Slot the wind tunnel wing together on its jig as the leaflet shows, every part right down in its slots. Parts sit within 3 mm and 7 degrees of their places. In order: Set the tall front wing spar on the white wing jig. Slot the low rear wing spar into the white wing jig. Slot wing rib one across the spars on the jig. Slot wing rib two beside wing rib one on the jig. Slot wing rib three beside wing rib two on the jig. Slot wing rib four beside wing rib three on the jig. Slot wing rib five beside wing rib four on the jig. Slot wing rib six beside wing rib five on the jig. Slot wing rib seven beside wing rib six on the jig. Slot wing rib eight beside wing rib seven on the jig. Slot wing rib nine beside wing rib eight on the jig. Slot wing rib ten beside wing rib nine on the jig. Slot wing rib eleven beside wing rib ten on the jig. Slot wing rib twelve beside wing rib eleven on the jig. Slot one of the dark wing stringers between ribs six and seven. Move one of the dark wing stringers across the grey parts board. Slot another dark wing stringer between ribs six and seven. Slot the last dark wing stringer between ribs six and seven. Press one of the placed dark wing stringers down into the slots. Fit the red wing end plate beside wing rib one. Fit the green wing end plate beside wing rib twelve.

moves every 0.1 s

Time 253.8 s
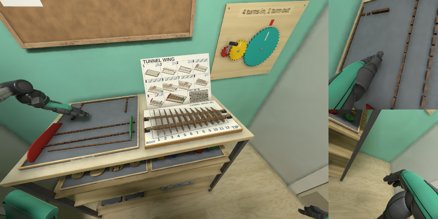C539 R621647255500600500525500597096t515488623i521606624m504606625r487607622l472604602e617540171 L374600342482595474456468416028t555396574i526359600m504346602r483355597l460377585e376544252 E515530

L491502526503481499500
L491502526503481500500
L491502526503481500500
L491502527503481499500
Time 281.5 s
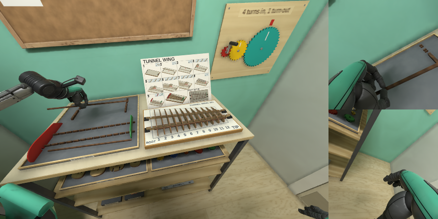C539 R621647255500600500525500597096t515488623i521606624m504606625r487607622l472604602e617540171 L399586357503599513533511406000t517463606i519447608m507455564r490458558l479459552e376547248 E515530

L497552500
L500548500e501503501
L500538500
L500526500
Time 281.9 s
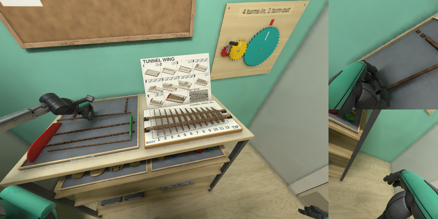C539 R621647255500600500525500597096t515488623i521606624m504606625r487607622l472604602e617540171 L398603357503599513534511407000t517463607i519447608m507455564r490458558l479459552e375548248 E515530

L500514499
hold
hold
hold
L500500500500501499500
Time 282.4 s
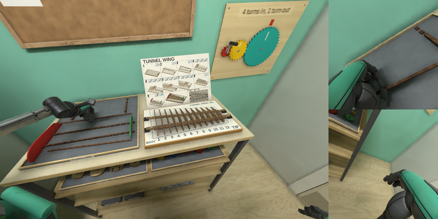C539 R621647255500600500525500597096t515488623i521606624m504606625r487607622l472604602e617540171 L398606357503599513534512407000t518463607i519447608m507455564r490458558l479459552e376547249 E515530

L500502500500502498500
L500503500500502498500
L500503500501503497500
L501503500501503497500
